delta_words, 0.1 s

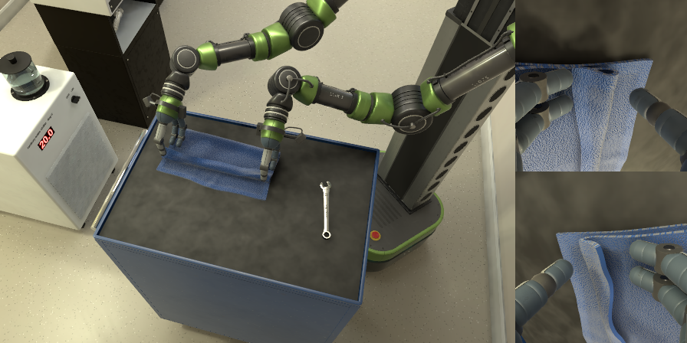R -251 913 685, -13 91 -38, 36 40 84, 44, tips 0 -31 145, 12 30 146, -12 30 146. L 22 914 603, -13 91 -39, -22 -41 -89, 45, tips 0 31 145, 12 -30 146, -12 -30 146. Camera 1914, 0 84 55, 100 0 0

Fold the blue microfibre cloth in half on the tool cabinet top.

R left 7 up 1 near 23 tipnear 4 tipleft 1 open 1t500500500i500500500m500500500 L left 9 up 1 near 28 tipnear 4 tipleft 1 close 1t500500500i500500500m500500500
